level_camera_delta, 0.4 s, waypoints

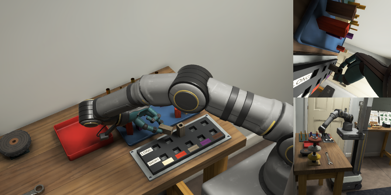R -23 779 736, 79 50 -36, 41 0 91, 5, tips 13 26 104, 17 52 106, 6 37 53. Base. Camera 1673, -6 67 74, 100 8 0

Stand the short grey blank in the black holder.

R457442534508464531495t504519493i500481492m500500500 B500500500
